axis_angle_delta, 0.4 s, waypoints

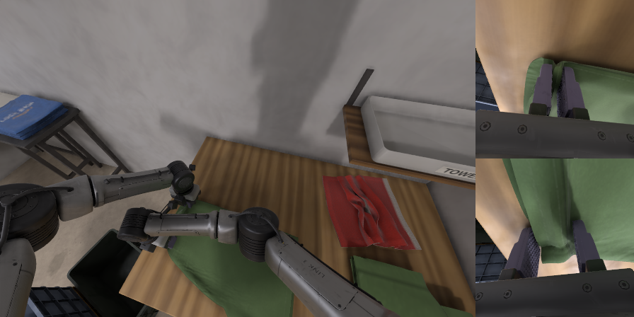R 415 210 16, -3 -12 -99, -46 -88 12, 42. L 540 127 22, -9 5 -99, -46 -89 -1, 11. Base. Camera 234 -13 666, 60 -11 -80, -19 -98 0

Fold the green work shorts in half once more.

right position: -0.5 -0.9 -0.4; rotation: -0.91 0.42 0.05 4.2; gripper: 3.0
left position: -0.2 -0.2 -0.1; rotation: -0.91 0.41 0.00 0.1; gripper: 0.6
base: 0.0 0.0 0.0
